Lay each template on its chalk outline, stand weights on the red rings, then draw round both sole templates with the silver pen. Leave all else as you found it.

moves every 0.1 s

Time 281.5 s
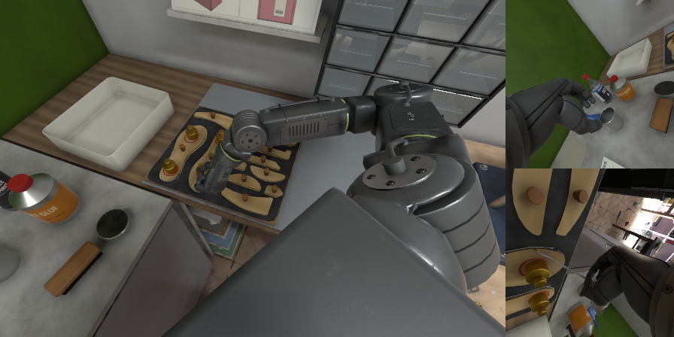C557 R464627323418549528508559419000t514533591i516544592m506537559r492534553l482533548e569578332 L377581243486594531540534415030t513482605i520439606m506439606r492466555l482467550e413520144 E460556

R499506498495498505500
R499504500494498507500
R499501504493498509500
R499500505492498511500
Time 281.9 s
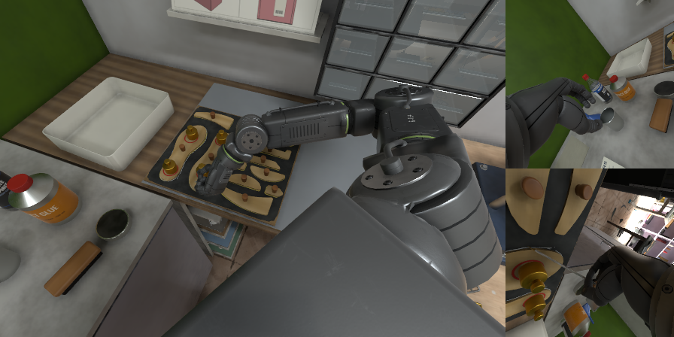C557 R463628323414545523506554416000t514533591i516544592m506537559r492534553l482533548e570579331 L377581243486594531540534415030t513482605i520439606m506439606r492466555l482467550e413520144 E460556

R498500496497497513500
R496500483502496513500
R493499473505496509500e499505499
R490498469
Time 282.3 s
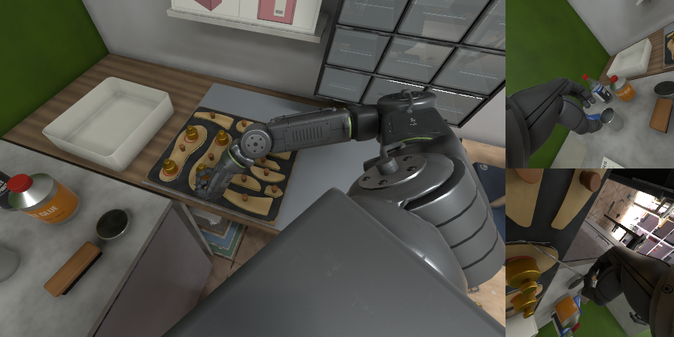C557 R461628319407533519502553415000t514533591i516544592m506537559r492534553l482533548e572580329 L377581243486594531540534415030t513482605i520439606m506439606r492466555l482467550e413520143 E460556

R485499473502501502500
R480499478500507500500
R475499489498513497500
R473499498496518494500
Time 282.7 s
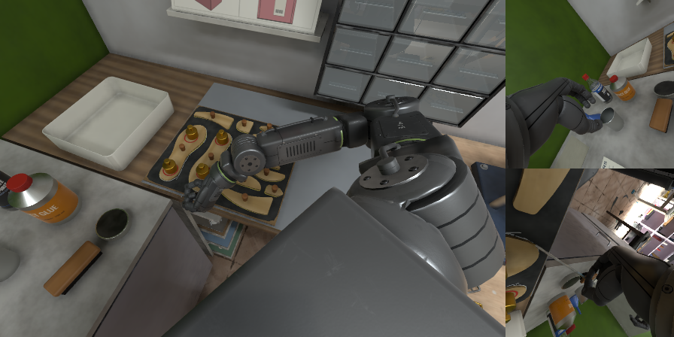C557 R455628312409533524497554416000t514533591i516544592m506537559r492534553l482533548e566585330 L377581243486594531540534415030t513482605i520439606m506439606r492466555l482467550e413520144 E460556

R475499505495518492500
R480500507495515493500
R488499505497509495500
hold
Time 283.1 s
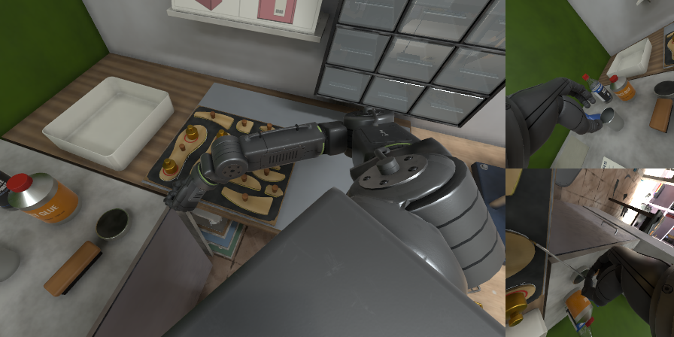C557 R448628315417542537487550415000t514533591i516544592m506537559r492534553l482533548e558591330 L377581243486594531540534415030t513482605i520439606m506439606r492466555l482467550e414520144 E460556

R500499500
hold
hold
hold
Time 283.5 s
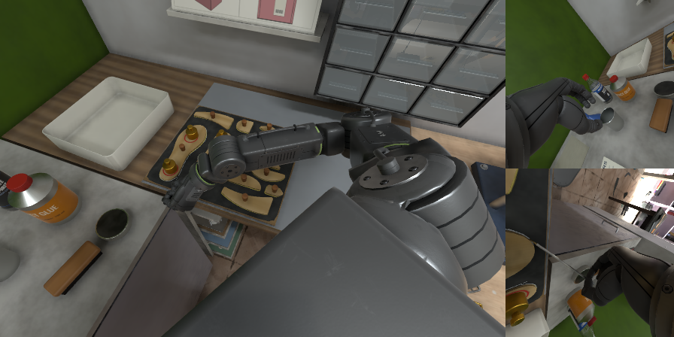C557 R448628315418542538486550415000t514533591i516544592m506537559r492534553l482533548e558592330 L377581243486594531540534415030t513482605i520439606m506439606r492466555l482467550e413520144 E460556

R501496500
R501490500
R501482500
R501475500
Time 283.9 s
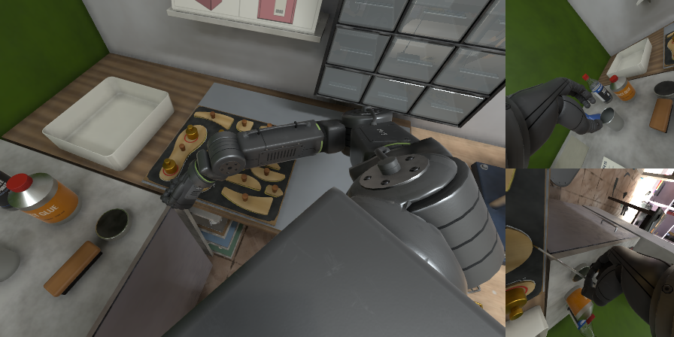C557 R448624315418542538486550415000t514533591i516544592m506537559r492534553l482533548e558591330 L377581243486594531540534415030t513482605i520439606m506439606r492466555l482467550e413520144 E460556

R501466500
R501459499
R501456499
R501460499
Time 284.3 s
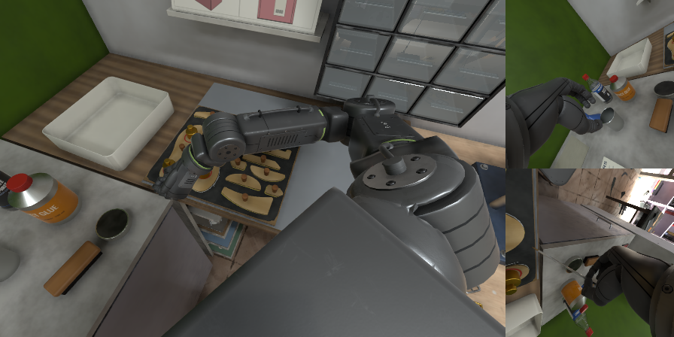C557 R448611315418542538486550415000t514533591i516544592m506537559r492534553l482533548e557586333 L377581243486594531540534415030t513482605i520439606m506439606r492466555l482467550e413520144 E460556

R501472500
hold
hold
hold
hold
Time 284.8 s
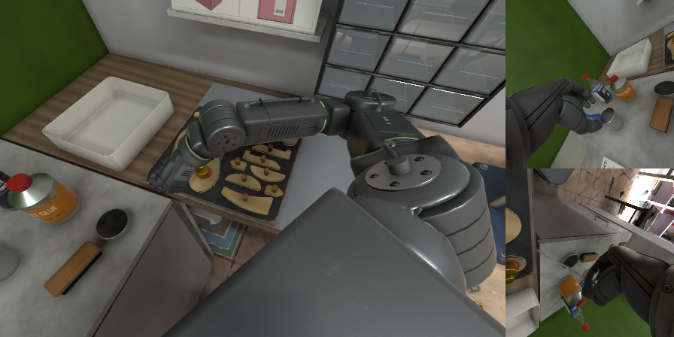C557 R448606315418542538486550415000t514533591i516544592m506537559r492534553l482533548e556584335 L377581243486594531540534415030t513482605i520439606m506439606r492466555l482467550e413520144 E460556

B498501497
B493505487
B485511471
B477517456
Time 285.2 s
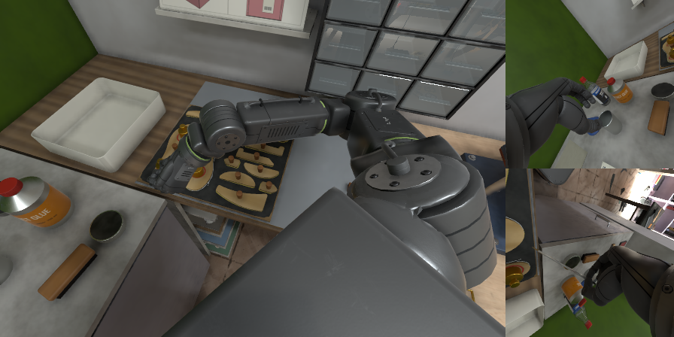C557 R448606314418542538486550414000t514533591i516544592m506537559r492534553l482533548e554584335 L378581243486594531540534415030t513482605i520439606m506439606r492466555l482467550e415520142 E460556

B470522444
B465526434
B461528427
B460530424
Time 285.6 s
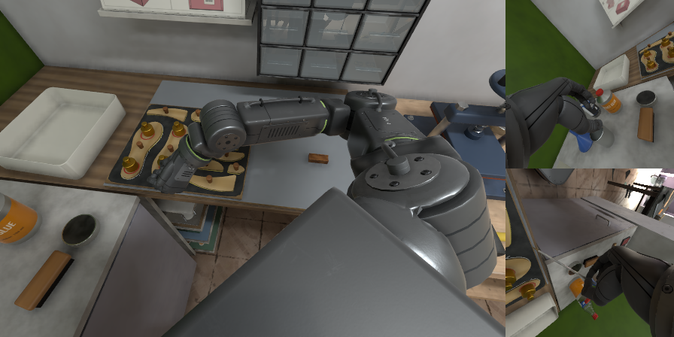C557 R448606315418542538486550415000t514533591i516544592m506537559r492534553l482533548e552584339 L378581243486594531540534415030t513482605i520439606m506439606r492466555l482467550e415520144 E460556

B461530424
B463529428
B466526435
B471521445
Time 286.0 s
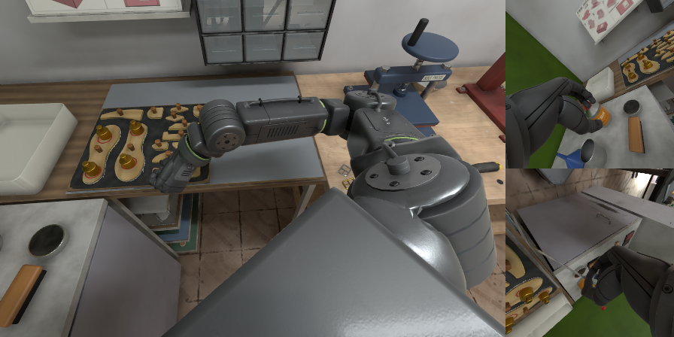C557 R447606315418542538486550415000t514533591i516544592m506537559r492534553l482533548e553584338 L377581243486594531540534415030t513482605i520439606m506439606r492466555l482467550e414520144 E460556

B477516457
B485510471
B493505486
hold
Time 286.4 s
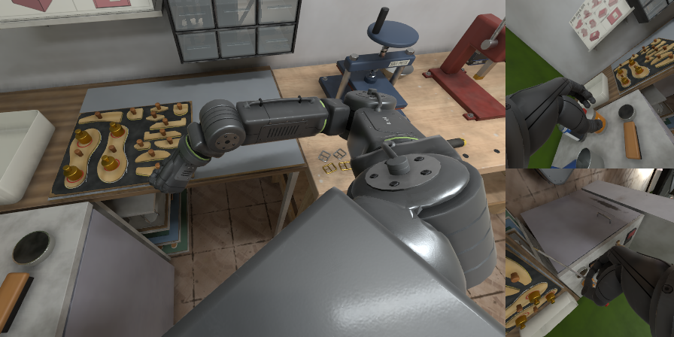C557 R448606315418542538486550415000t514533591i516544592m506537559r492534553l482533548e556584336 L377581244486594531540534415030t513482605i520439606m506439606r492466555l482467550e413520145 E460556

hold
hold
hold
hold
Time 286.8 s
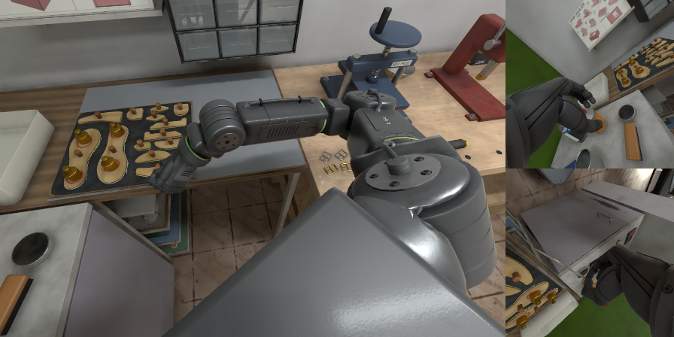C557 R448606315418542538486550415000t514533591i516544592m506537559r492534553l482533548e556584334 L378581243486594531540534415030t513482605i520439606m506439606r492466555l482467550e414520143 E460556

hold
hold
hold
R503503508499508497500
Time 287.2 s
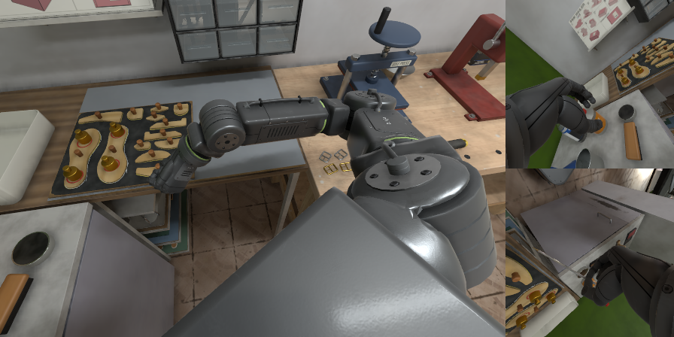C557 R448606315418542538486550415000t514533591i516544592m506537559r492534553l482533548e556584335 L377581243486594531540534415030t513482605i520439606m506439606r492466555l482467550e413520144 E460556

R505506516497517494500
R507510526495527490500
R507512533493534488500
R508513540491538487500
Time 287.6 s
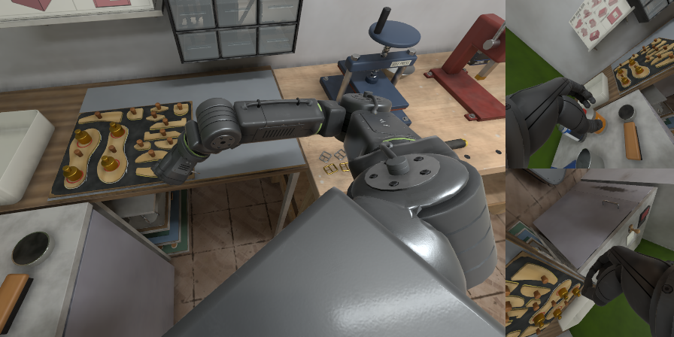C557 R450610325438554558466548419000t514533591i516544592m506537559r492534553l482533548e554585335 L377581243486594531540534415030t513482605i520439606m506439606r492466555l482467550e413520144 E460556

R509512545490540488500
R512512549488540489500
R514511552487540490500e492492506
R517511553486540492500e496484509
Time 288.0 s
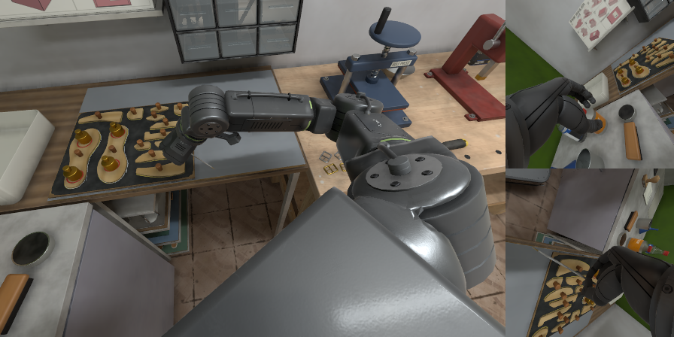C557 R455615341476569569438543435000t514533591i516544592m506537559r492534553l482533548e551586335 L378581243486594531540534415030t513482605i520439606m506439606r492466555l482467550e414520144 E460556

R520510556486540494500e498479510
R523510556485539496500e502481508
R525510555484539498500e503483506
R528510553484539500500
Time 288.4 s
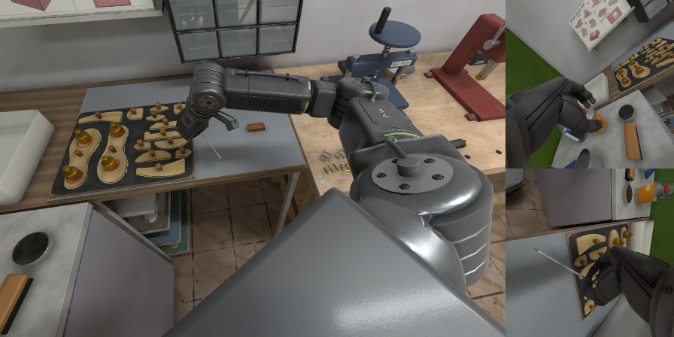C557 R463619360510581558415537462000t514533591i516544592m506537559r492534553l482533548e551579338 L378581243486594531540534415030t513482605i520439606m506439606r492466555l482467550e414520143 E460556

R531509551484540501500
R534509548485540503500
R536510545485539505500
R539511540486539507500
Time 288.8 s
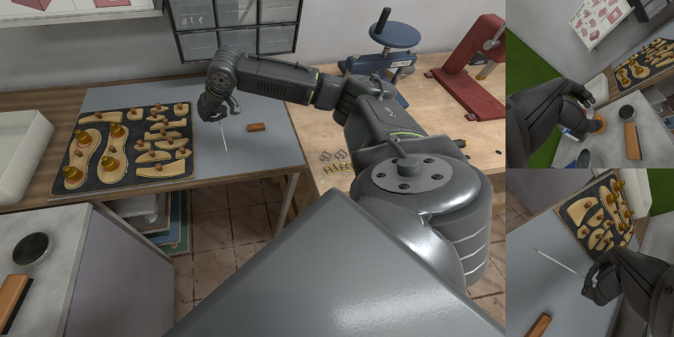C557 R475623375528590532405530498000t514533591i516544592m506537559r492534553l482533548e554578338 L378581243486594531540534415030t513482605i520439606m506439606r492466555l482467550e414520143 E460556

R540510535487539508500
R542511530488539510500
R543511525489539511500
R543512521490539512500
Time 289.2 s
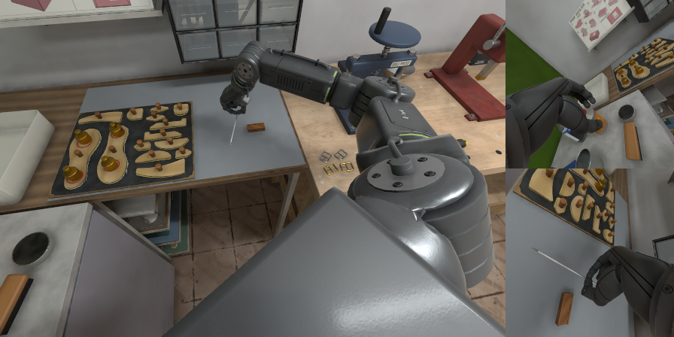C557 R489627385525597506410522538000t514533591i516544592m506537559r492534553l482533548e561578336 L378581243486594531540534415030t513482605i520439606m506439606r492466555l482467550e414520143 E460556

R543512516492539513500
R541512512494539514500
R539512508495539515500
R536513505497539516500
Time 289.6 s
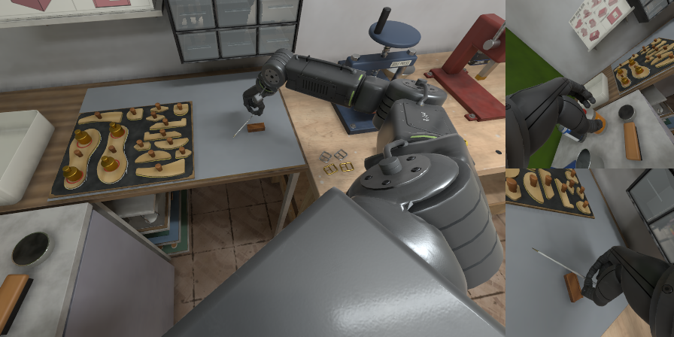C557 R502632389508599490433513573000t514533591i516544592m506537559r492534553l482533548e571576331 L377581243486594531540534415030t513482605i520439606m506439606r492466555l482467550e413520143 E460556

R532513503499539517500
R528515501501539517500
R524517501502538516500
R518521502502531513500
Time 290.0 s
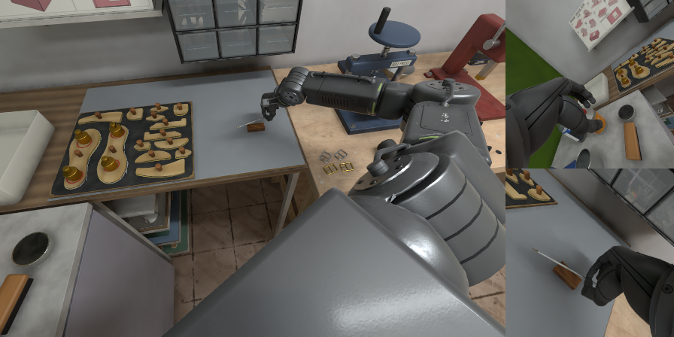C557 R510637390485599493470503595000t514533591i516544592m506537559r492534553l482533548e581573326 L377581243486594531540534415030t513482605i520439606m506439606r492466555l482467550e413520144 E460556

R512522504502522509500
R507517504501512505500
hold
hold
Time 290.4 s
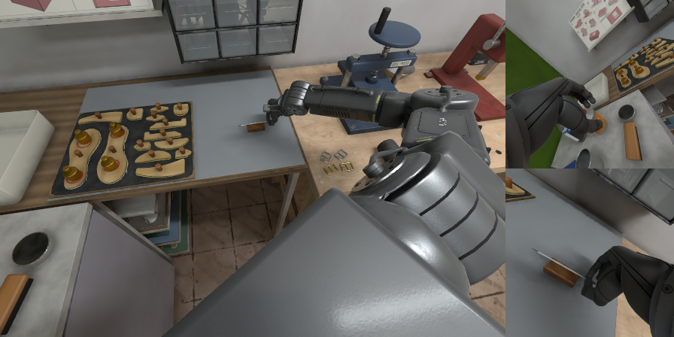C557 R512642391478597496484500599000t514533591i516544592m506537559r492534553l482533548e582575324 L377581243486594531540534415030t513482605i520439606m506439606r492466555l482467550e413520143 E460556

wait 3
R500499499
R499499499
hold
hold
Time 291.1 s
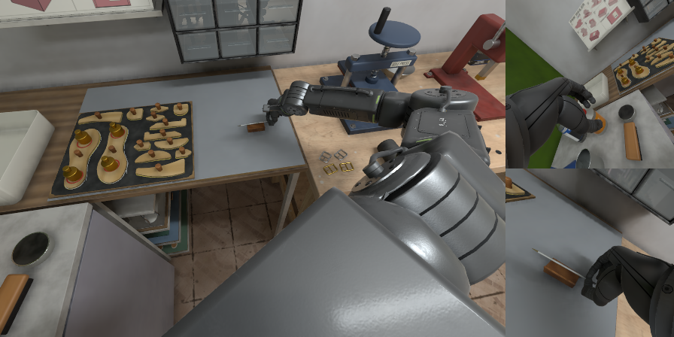C557 R512642391478597496484500599000t514533591i516544592m506537559r492534553l482533548e582575325 L377581243486594531540534415030t513482605i520439606m506439606r492466555l482467550e413520143 E460556

hold
R501505499500502501500
R501510500500504502500
R501512500
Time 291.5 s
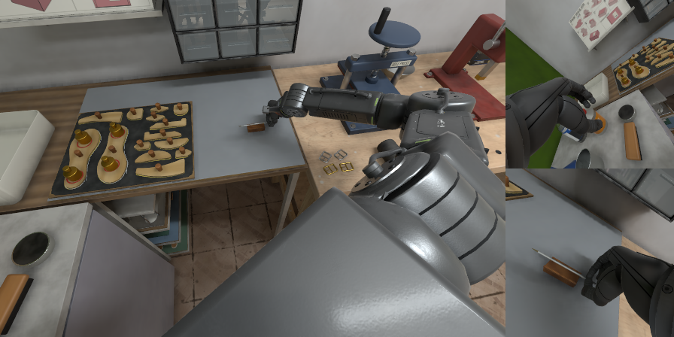C557 R512644391476597497487500599000t514533591i516544592m506537559r492534553l482533548e581576324 L377581243486594531540534415030t513482605i520439606m506439606r492466555l482467550e413520144 E460556

R500508500
R501504499
R501501499
hold
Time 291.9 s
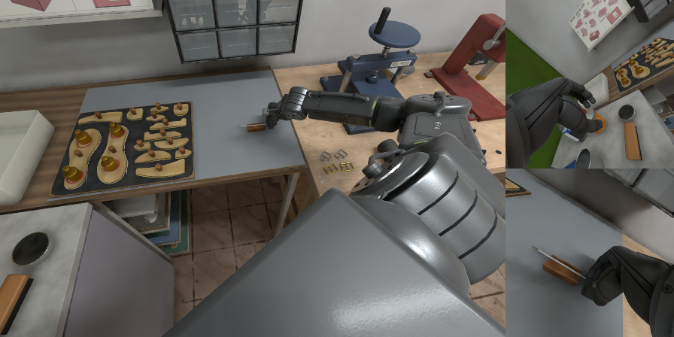C557 R512646391476597497488500599000t514533591i516544592m506537559r492534553l482533548e581578324 L377581243486594531540534415030t513482605i520439606m506439606r492466555l482467550e413520143 E460556

hold
Rt500501499i500499499
Rt500501500i500499500
Rt500499500i500501500
Rt500498500i500502500
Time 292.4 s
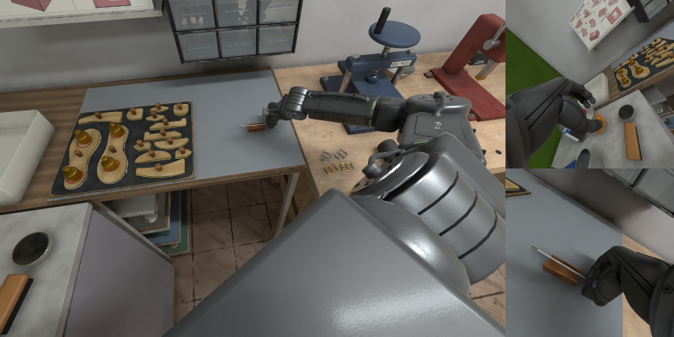C557 R512646391476597497488500599000t514532591i516544592m506537559r492534553l482533548e581578324 L377581243486594531540534415030t513482605i520439606m506439606r492466555l482467550e413520143 E460556

Rt500497500i500503500
Rt500495500i499506500
Rt500493500i499509500m500500502r500500501l500500501
Rt500495500r500500502
